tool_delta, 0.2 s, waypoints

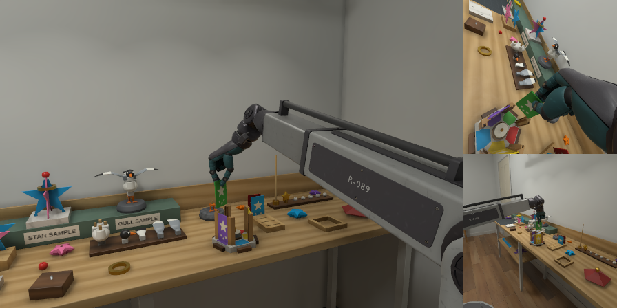R -38 227 913, -4 100 1, -93 -4 37, 0, tips 16 41 121, 23 57 122, 8 52 123, -8 29 64, -17 31 56. Base. Camera 1216, 0 15 99, 100 2 0

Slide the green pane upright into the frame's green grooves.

R499499502498501493501t498513494i500497499m498491495r500500498l501500500 B500500500
